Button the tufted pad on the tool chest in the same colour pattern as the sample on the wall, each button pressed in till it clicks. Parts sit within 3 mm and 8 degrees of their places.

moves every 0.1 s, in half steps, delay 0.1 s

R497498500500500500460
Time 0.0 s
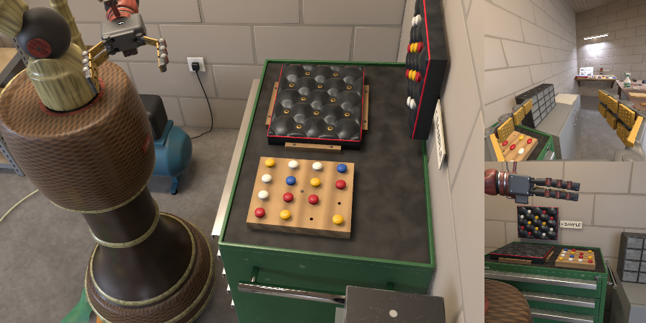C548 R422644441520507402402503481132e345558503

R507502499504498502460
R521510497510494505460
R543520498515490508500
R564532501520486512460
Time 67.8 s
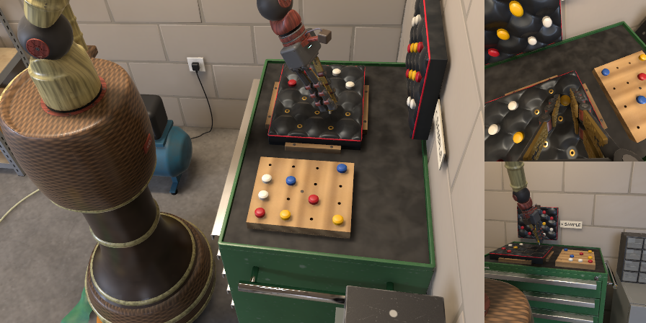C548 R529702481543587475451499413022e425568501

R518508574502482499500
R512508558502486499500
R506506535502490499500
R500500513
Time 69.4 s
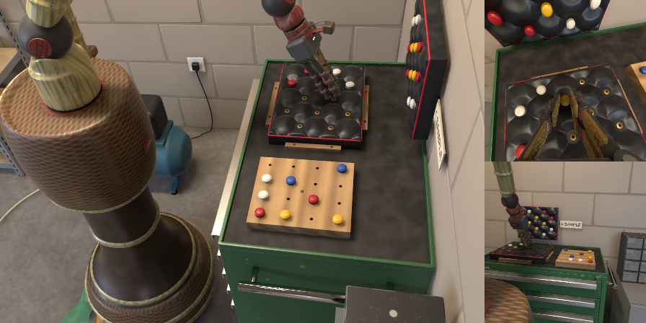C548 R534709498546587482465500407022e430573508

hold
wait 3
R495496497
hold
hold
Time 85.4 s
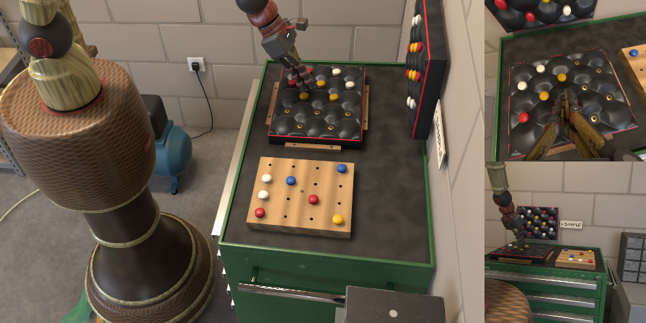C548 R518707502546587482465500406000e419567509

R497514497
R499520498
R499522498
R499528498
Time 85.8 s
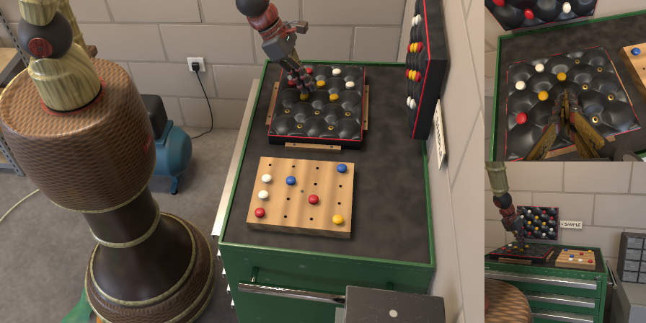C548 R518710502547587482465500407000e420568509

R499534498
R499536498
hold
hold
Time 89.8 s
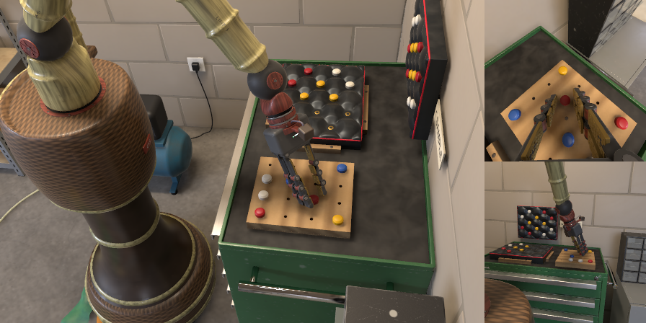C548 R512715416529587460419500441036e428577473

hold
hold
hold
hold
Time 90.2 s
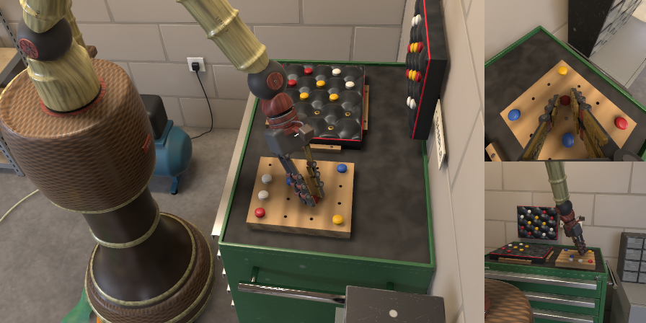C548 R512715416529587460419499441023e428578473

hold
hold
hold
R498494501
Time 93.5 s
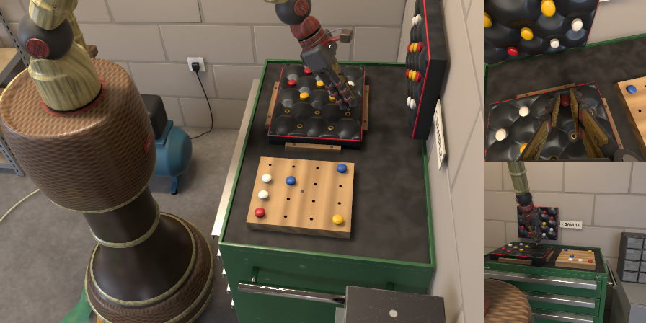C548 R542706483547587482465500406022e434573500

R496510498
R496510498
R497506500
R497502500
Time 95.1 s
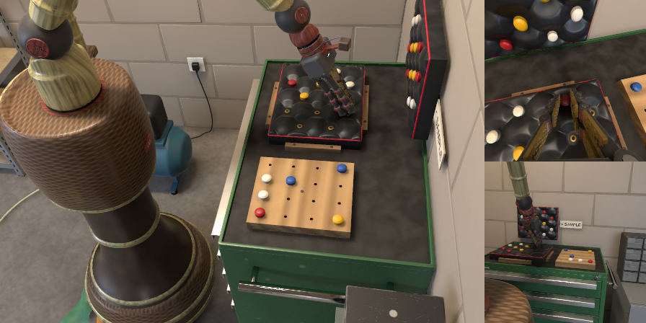C548 R541712483546587482465500406022e436577500

hold
hold
hold
R496494498
R499480498
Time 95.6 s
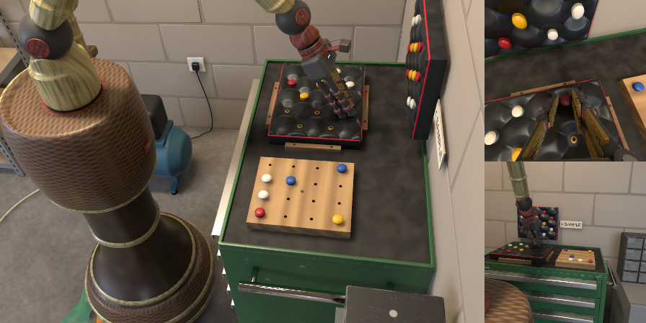C548 R541712483546587482465500406030e436577500

R502466499500500500484
R513470500
R518486500
R514498498
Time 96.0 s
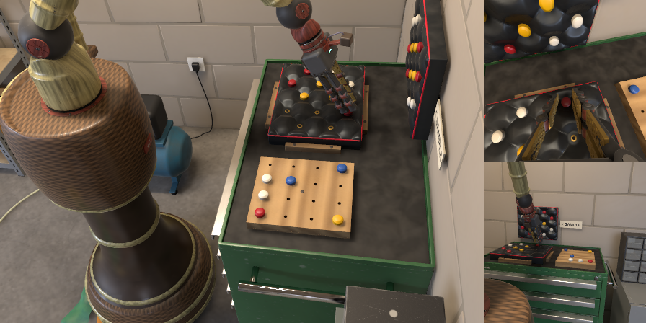C548 R542707483547587482465500406030e435575500

R504498499
hold
R496494498500500497485
hold
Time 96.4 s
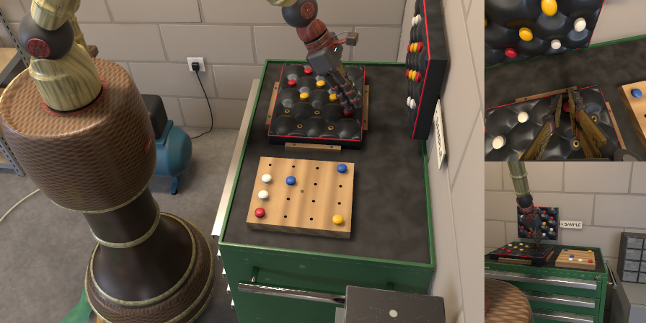C548 R545708483546587482465500406014e436575500

hold
hold
hold
R496506498
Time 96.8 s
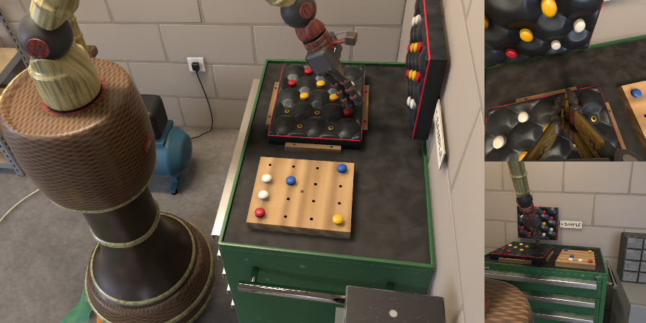C548 R545707483547587482465500406000e436576500

R496514498
R497522500
R499524498
R499534498
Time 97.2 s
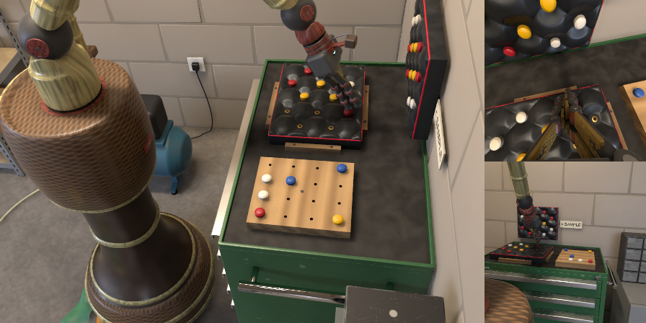C548 R545709483547586482465500406000e437577500

R502542499
R502542499
R502542499
hold
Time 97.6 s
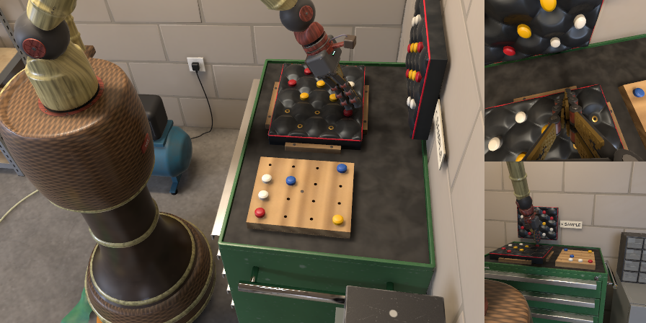C548 R545710483548586482465500406000e439579500

hold
R499510498
R496482493503502500536
R490468469502508499500
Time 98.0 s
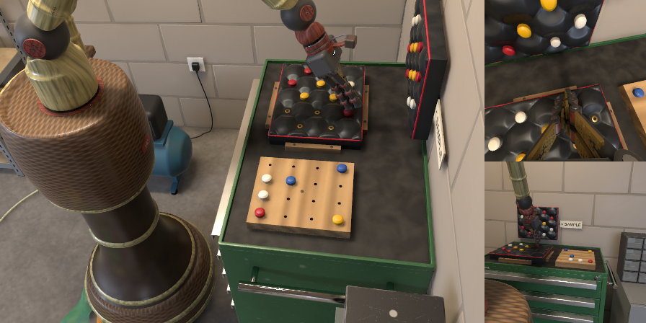C548 R545710483547587482465499406000e438578500

R482460439500512497500
R469464411500518497500
R466474392502522499500
R471486386500524500500
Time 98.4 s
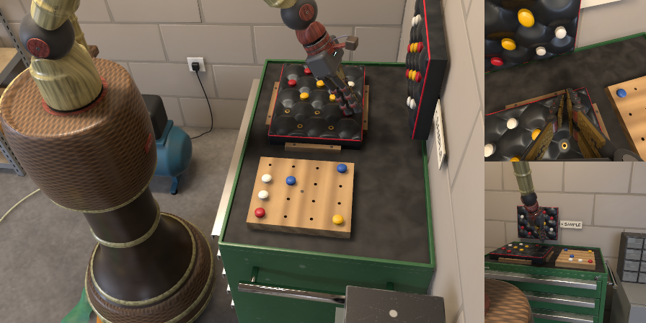C548 R542704472545587478457500410011e434573496

R475496385500524500500
R475500387500524500500
R472498387500524500500
R471496388497524500500
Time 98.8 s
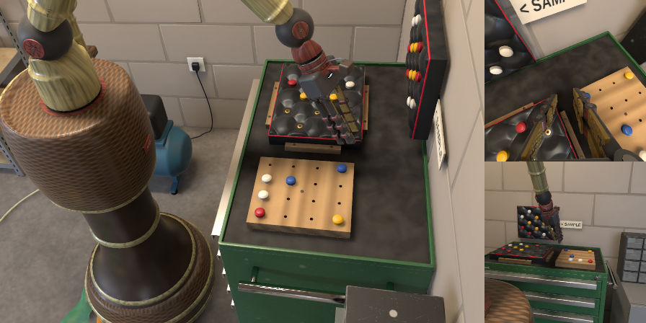C548 R536703446540587471441501419036e432574484

R471498388497524500500
R471504388499522498500
R473510389500522500500
R475512393498524501500
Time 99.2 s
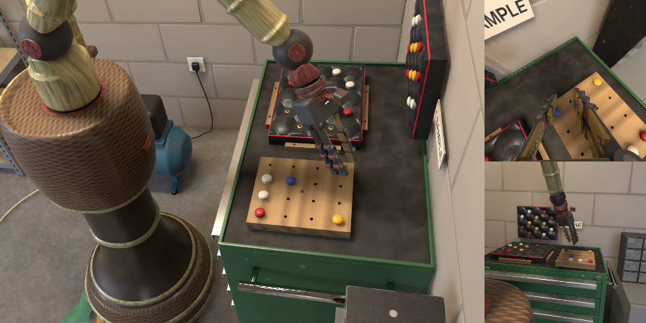C548 R530704422535587465428501430036e431576474

R475514403498524501500
R479510423497520500500
R485506445497514500500
R491500474499508498500
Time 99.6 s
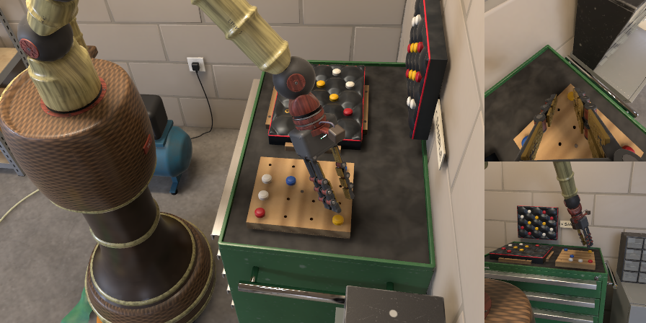C548 R525707404529587460419500441036e432580468

hold
R498496504
hold
hold
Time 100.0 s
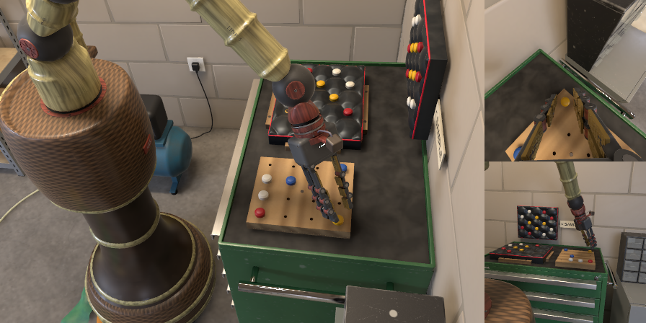C548 R524708401528587459417500444036e432581466

hold
R500496503
R500496506
hold
hold
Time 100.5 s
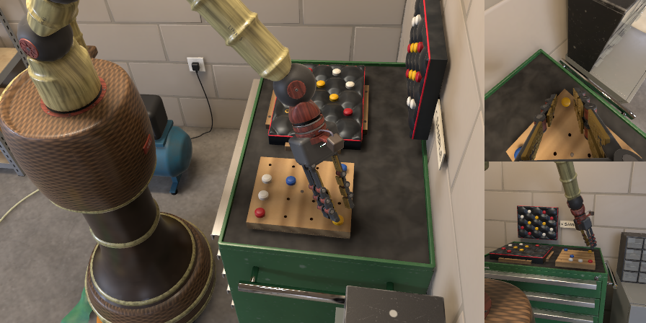C548 R525708401528587459417500444036e433581466

hold
R496512501
R496526501
R496532501
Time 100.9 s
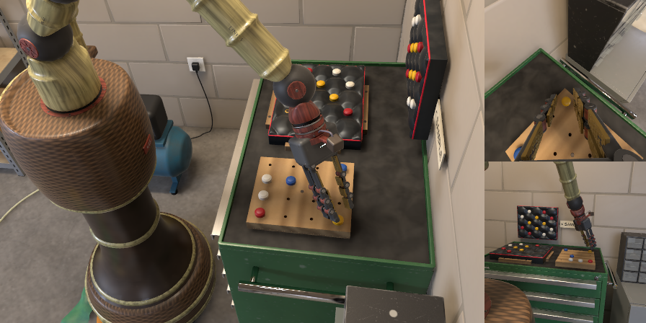C548 R524710401528587459417500444036e433582466

R498524501
R497514503
R497508503
hold
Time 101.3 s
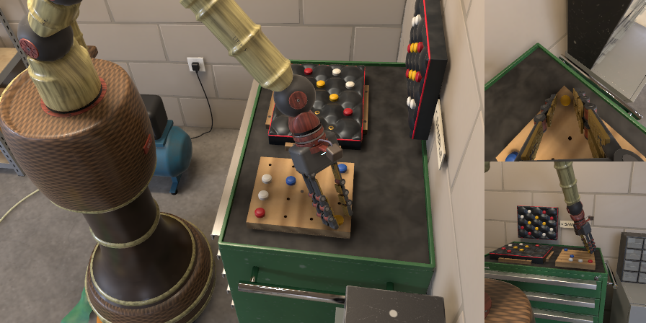C548 R525715401528587459417500444036e435585465

hold
hold
R497504503500500500464
hold
hold
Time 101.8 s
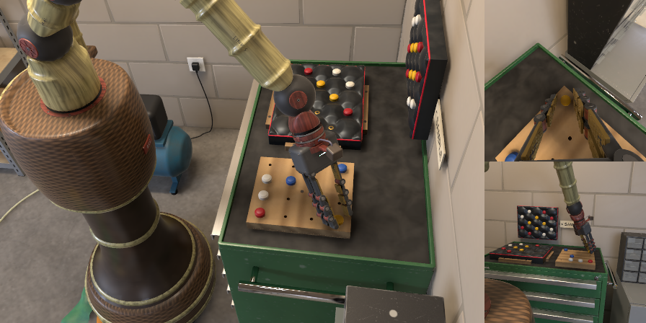C548 R525715401528586458417500444036e435585465

hold
hold
hold
hold
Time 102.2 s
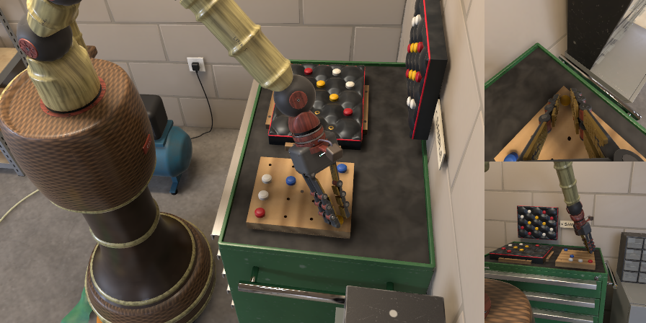C548 R524715401528587458417499444023e435586465

hold
hold
hold
R498496504
R498484504
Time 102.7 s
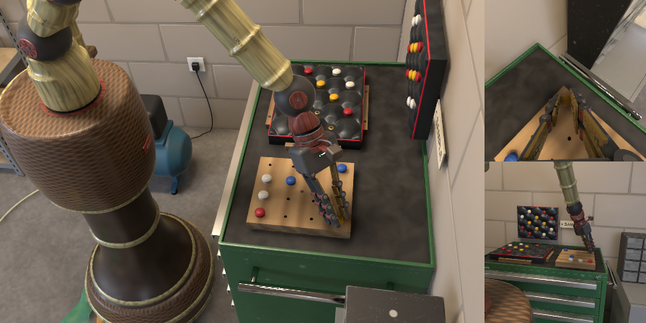C548 R524715401528587458417499444022e435586465

R498466504
R497448503
R496444514500498500500
R494452536500492500500
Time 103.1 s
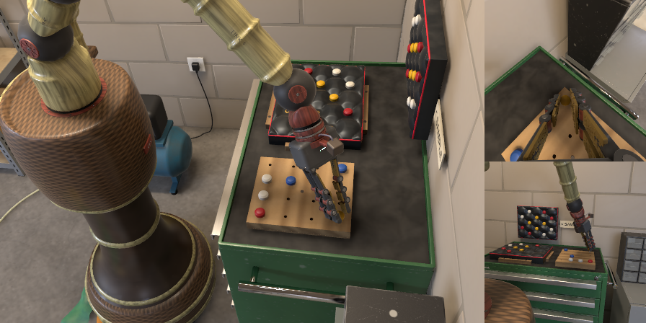C548 R525710401528587459417500444022e433582466

R496466564500486500500
R496476588500482500500
R495484602500480500500
R494490605500480500500
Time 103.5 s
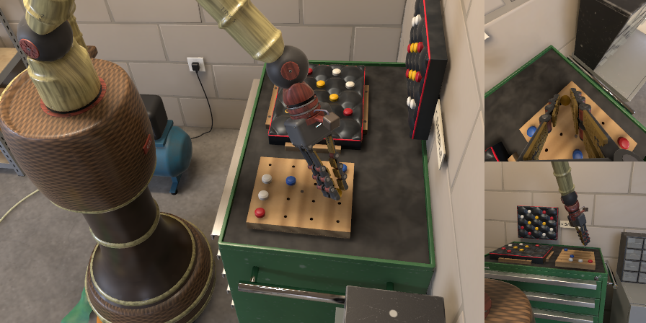C548 R524702413532586461423500437022e429575473

R493494603500480500500
R493498603501480502500
R492498604501478502500
R492498604501478502500
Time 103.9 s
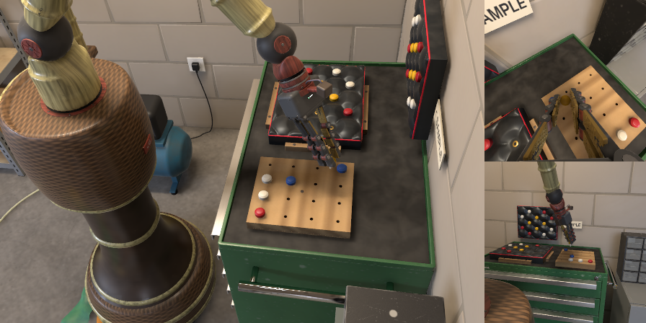C548 R523701437537586466434499425022e425569484

R493498603502480499500
R492500604502480499500
R492500601500480500500
R492498601501478502500
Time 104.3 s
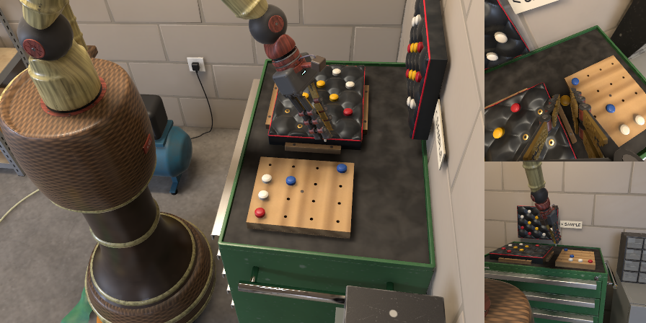C548 R523701456542586471444500417022e422567491

R492502599503478500500
R492508596503480500500
R492512580502482499500
R495508562500484500500
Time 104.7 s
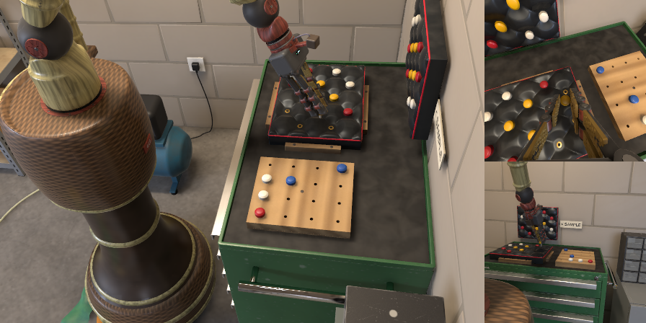C548 R522702477545587478457500410022e421565499

R494506536501490502500
R496504514
R497500503502498499500
hold
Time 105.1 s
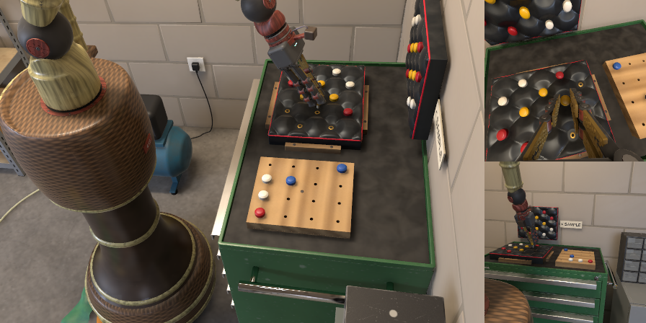C548 R522704487546587482464499407022e421566502

hold
hold
hold
R497498497
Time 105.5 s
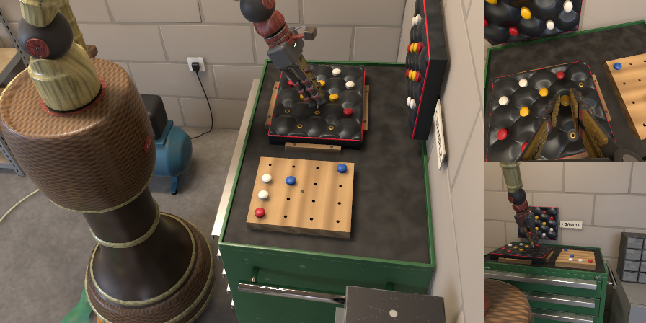C548 R522704487547586482465500406022e420566502

R498498494
hold
R496498495
hold
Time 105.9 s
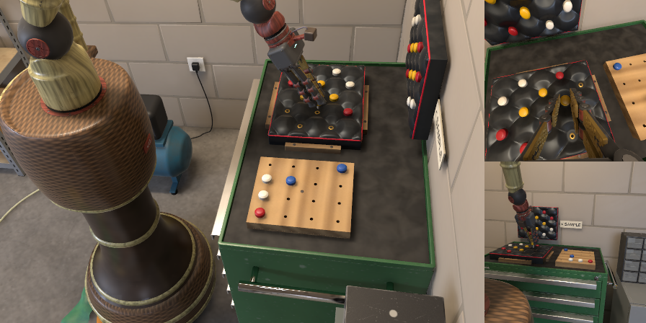C548 R522704486547587482465500406022e420566502

hold
R496506501
R494514502
R494514502
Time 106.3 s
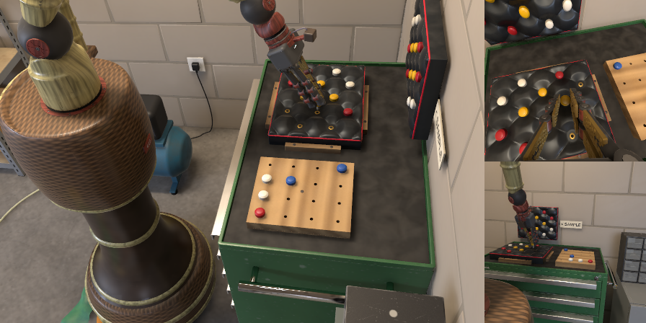C548 R522706486547587482465500406022e421566502

R496508501
R496510498
R496512498
hold
